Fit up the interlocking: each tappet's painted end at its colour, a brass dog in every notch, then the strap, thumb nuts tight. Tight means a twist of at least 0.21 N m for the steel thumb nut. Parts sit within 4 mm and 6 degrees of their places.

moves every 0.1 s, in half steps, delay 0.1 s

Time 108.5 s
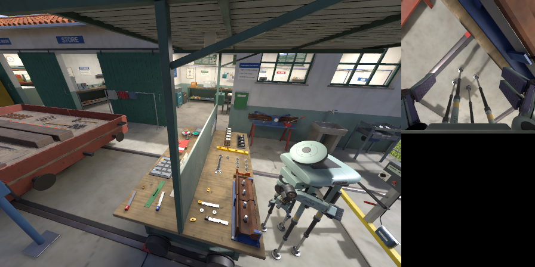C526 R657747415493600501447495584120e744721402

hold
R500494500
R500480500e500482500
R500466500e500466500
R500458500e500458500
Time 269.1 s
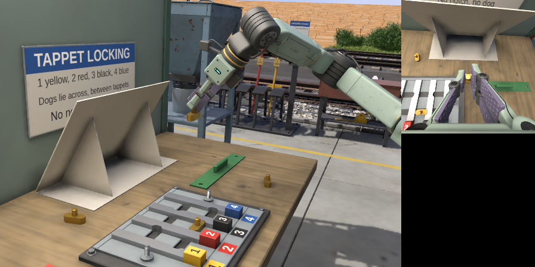C516 R501552488446577534544492590011e598530524

B493529502
B494526502
B494524502
B495521501
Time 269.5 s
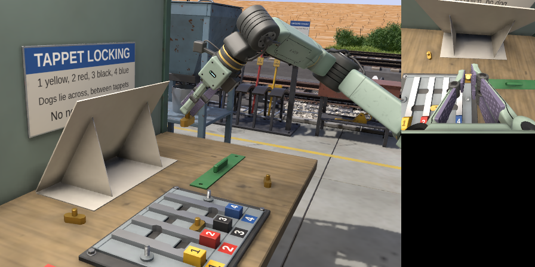C516 R497552474446577533543492590011e594530511

B496518501
B496515501
B497513501
B497510501
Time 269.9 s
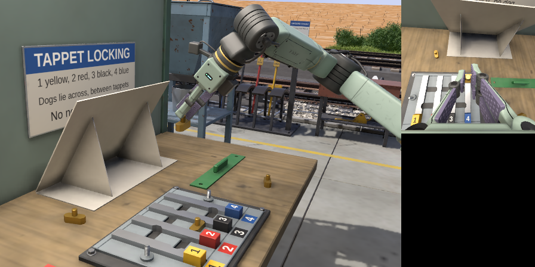C516 R496552466446577533543492590011e593530504

B498507501
B499504501
hold
hold
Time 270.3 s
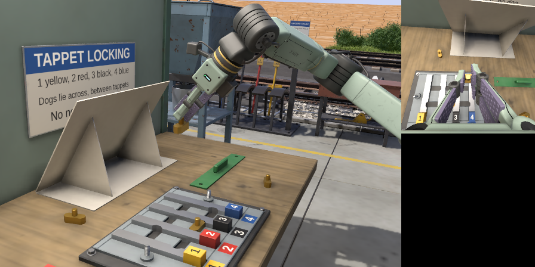C516 R495552463446577533543492590011e592530502

hold
hold
hold
R501522498
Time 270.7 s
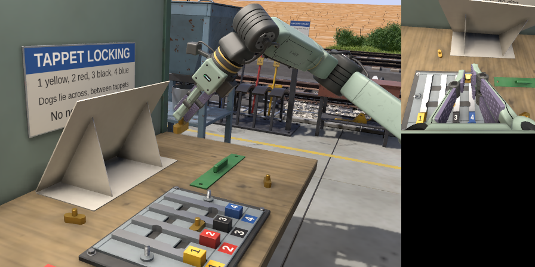C516 R495552463446577533543492590011e592530502

R505546497
R507574496
R507590494
R507596494
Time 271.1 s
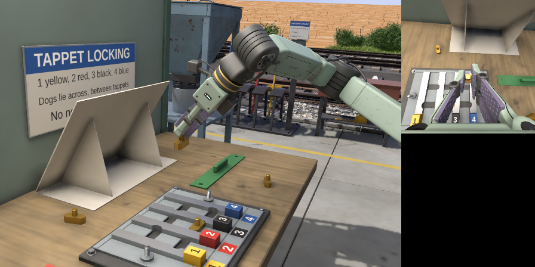C516 R496567462445577533543492590011e592536505

R507590494500500498500
R507580494
R505570495
R505560497
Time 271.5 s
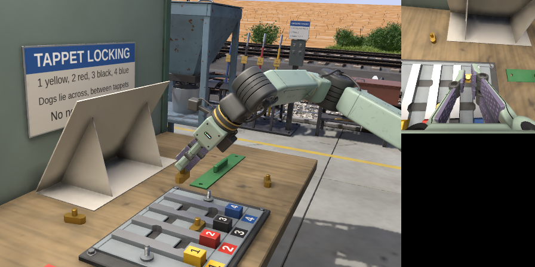C516 R497585461446577533543491590011e591544507

R504552499
R502544500
R500536500
R500520498
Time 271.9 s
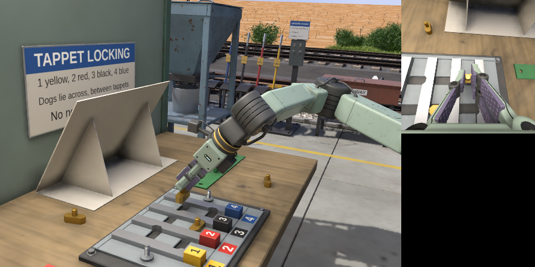C516 R498595461446577533543492590011e591548508

hold
hold
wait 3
R500502502
R500506502
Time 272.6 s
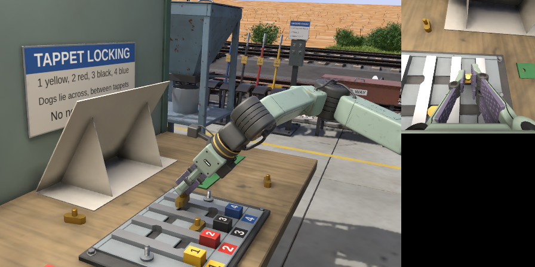C516 R498596460446577533543492590011e591549508

R500510500
R500510498
R500506498
R500502498
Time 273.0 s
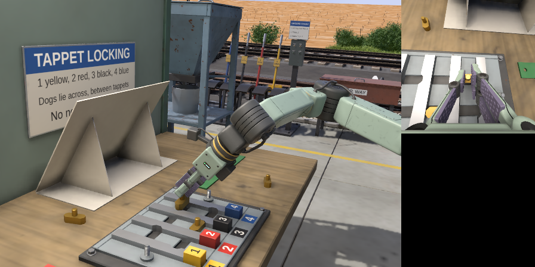C516 R498598461446577533543491590011e591550508

R500502498
R500504498
R500506500498500500500
R503506503495500503500
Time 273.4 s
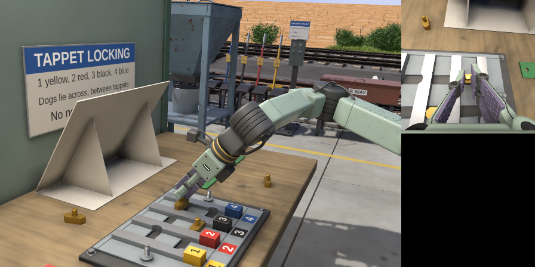C516 R497599460446577533543492590011e590550508

R503508505491500504500
R503508503489500505500
R501510504493500504500
R500510502497500503500
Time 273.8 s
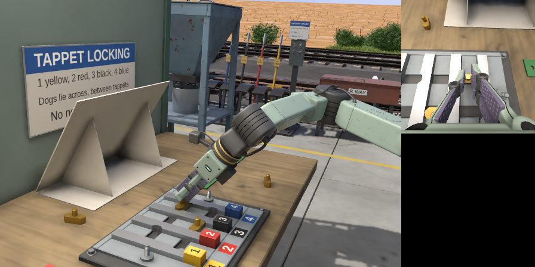C516 R498601461444578528543499590011e594554511

R500508500
hold
hold
R500502500500500500510
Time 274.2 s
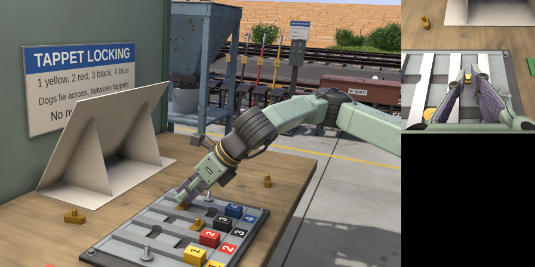C516 R498602461443577527543500590011e594555511

hold
hold
hold
hold
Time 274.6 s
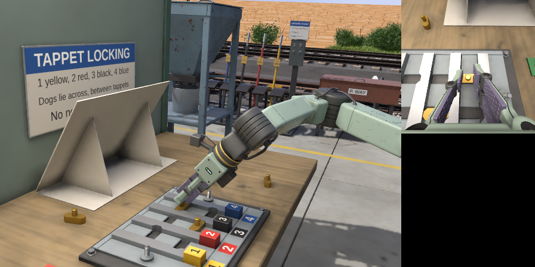C516 R498602461443577527543500590022e594555511

hold
R500478500
R503456503
R522442521500498498500
R543440540500494498500
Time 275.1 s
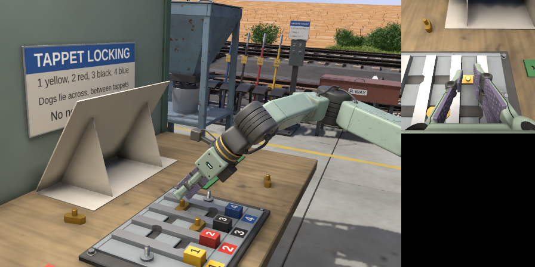C516 R499596462443578527543500590022e597551512

R565454560500488498500
R576476571499486496500
R582490578499486496500
R586496579500486498526
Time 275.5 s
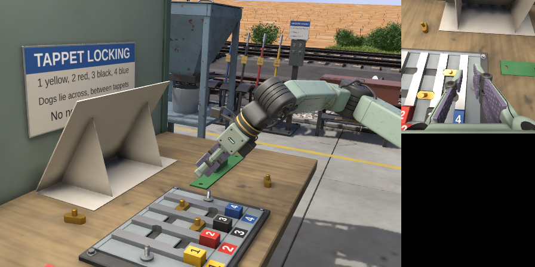C516 R514588475442579522535499594022e621552521

R589498580500486498500
R589500582499486496500
R589502582499486496500
R584504579500486498500
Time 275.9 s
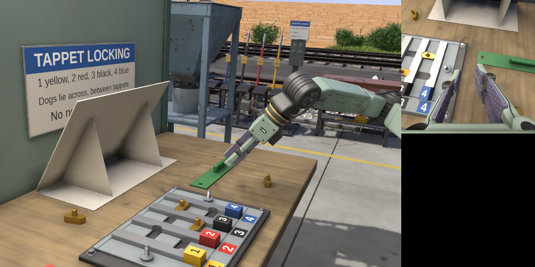C516 R533587493442580515524500597038e651560522

R581506574500488498500e608552478
R575508567500488498500e588548473
R565512562500488498500
R558518555500490498500
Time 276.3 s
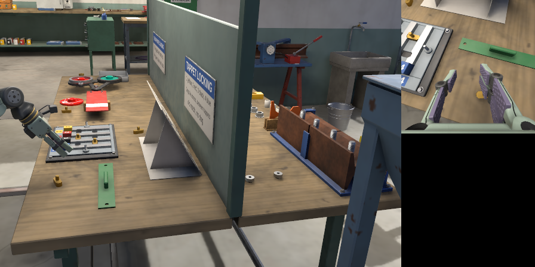C521 R383639566551580531551500414048e294621482

R492526441499494502500
R495528467498496499500
R499518484
hold
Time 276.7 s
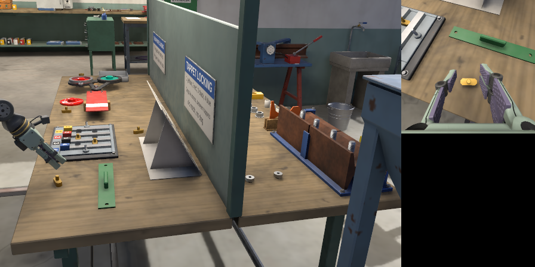C521 R382644555550580533555500417048e285626481

R500500500
hold
R500504500499500502480
R499516502502502501500
